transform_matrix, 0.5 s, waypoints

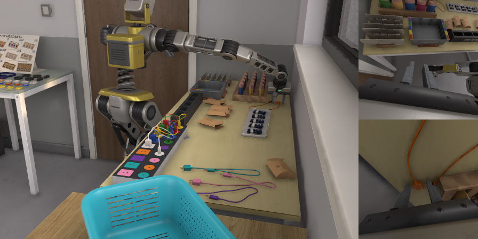R 352 -699 766, 49 12 -87, -29 96 -3, 42. L 370 6 948, 0 -67 -74, -100 0 0, 22. Base. Camera -1478 -1188 1320, 80 49 -34, 52 -85 0
right matrix: -0.826 -0.285 0.486 0.352 -0.263 0.958 0.115 -0.699 -0.498 -0.032 -0.866 0.766; gripper: 0.042
left matrix: -0.001 -1.000 -0.004 0.370 -0.741 0.004 -0.671 0.006 0.671 0.002 -0.741 0.948; gripper: 0.022
base: 0.000 0.000 0.000

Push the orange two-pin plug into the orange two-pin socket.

right matrix: -0.806 -0.335 0.487 0.356 -0.313 0.941 0.128 -0.699 -0.502 -0.049 -0.864 0.765; gripper: 0.037
left matrix: -0.001 -1.000 -0.004 0.370 -0.742 0.004 -0.671 0.006 0.671 0.002 -0.742 0.949
